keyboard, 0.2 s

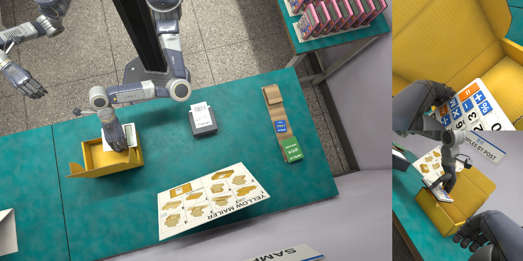R -680 991 383, 31 90 -29, 65 -43 -63, 45, tips 15 17 125, 21 77 125, 4 77 125, -12 78 122, -27 80 110. L -353 1041 177, 0 100 2, -17 -2 99, 96, tips 15 11 123, 21 -108 123, 4 -107 125, -12 -106 122, -28 -101 104. Base. Camera 1937, 0 98 19, 100 0 0

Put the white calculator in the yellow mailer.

L> a31 f8 s32 q3 x7
